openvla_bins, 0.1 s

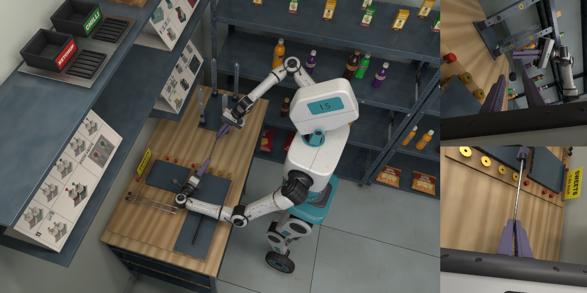R -9 -60 1964, -55 63 55, -83 -48 -28, 5. L -69 86 1874, 48 -71 52, 24 -47 -85, 37. Base. Camera 1727, -1 -55 -83

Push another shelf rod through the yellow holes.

128 126 129 128 128 128 0 130 124 131 128 129 129 73 128 128 128
